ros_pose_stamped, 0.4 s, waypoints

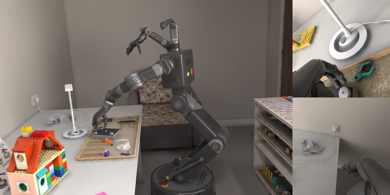R 461 -226 478, -5 41 -91, 99 12 0, 96, tips 15 -12 123, 21 106 124, 4 106 125, -13 107 122, -28 104 102. L 406 464 57, -7 -4 -100, -79 -61 7, 35, tips 15 -22 124, 24 -72 125, 6 -72 125, -10 -40 66, -21 -39 59. Base. Camera -648 1992 696, 41 -88 -24, -91 -40 -7
right_pose: {position: {x: 0.4607, y: -0.2257, z: 0.4784}, orientation: {x: -0.648, y: -0.731, z: -0.140, w: 0.159}}
right_gripper: {position: 0.0960}
right_thumb: {thumb_x: 0.0149, thumb_y: -0.0120, thumb_z: 0.1231}
right_index: {index_x: 0.0211, index_y: 0.1056, index_z: 0.1242}
right_middle: {middle_x: 0.0040, middle_y: 0.1063, middle_z: 0.1253}
right_ring: {ring_x: -0.0125, ring_y: 0.1067, ring_z: 0.1216}
right_little: {little_x: -0.0281, little_y: 0.1044, little_z: 0.1022}
left_pose: {position: {x: 0.4060, y: 0.4638, z: 0.0573}, orientation: {x: 0.896, y: -0.443, z: -0.021, w: 0.031}}
left_gripper: {position: 0.0350}
left_thumb: {thumb_x: 0.0152, thumb_y: -0.0219, thumb_z: 0.1244}
left_index: {index_x: 0.0239, index_y: -0.0718, index_z: 0.1254}
left_middle: {middle_x: 0.0061, middle_y: -0.0719, middle_z: 0.1255}
left_ring: {ring_x: -0.0096, ring_y: -0.0403, ring_z: 0.0661}
left_little: {little_x: -0.0210, little_y: -0.0392, little_z: 0.0594}
base: {forward: 0.0000, left: 0.0000, turn_left: 0.000}

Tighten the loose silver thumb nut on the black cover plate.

right_pose: {position: {x: 0.4611, y: -0.2257, z: 0.4780}, orientation: {x: -0.648, y: -0.731, z: -0.140, w: 0.160}}
left_pose: {position: {x: 0.4057, y: 0.4635, z: 0.0564}, orientation: {x: 0.993, y: -0.106, z: -0.031, w: 0.036}}
left_thumb: {thumb_x: 0.0151, thumb_y: -0.0211, thumb_z: 0.1242}
left_index: {index_x: 0.0240, index_y: -0.0721, index_z: 0.1255}
left_middle: {middle_x: 0.0060, middle_y: -0.0718, middle_z: 0.1256}
left_ring: {ring_x: -0.0097, ring_y: -0.0402, ring_z: 0.0660}
left_little: {little_x: -0.0207, little_y: -0.0392, little_z: 0.0594}
base: {forward: 0.0004, left: -0.0003, turn_left: 0.000}
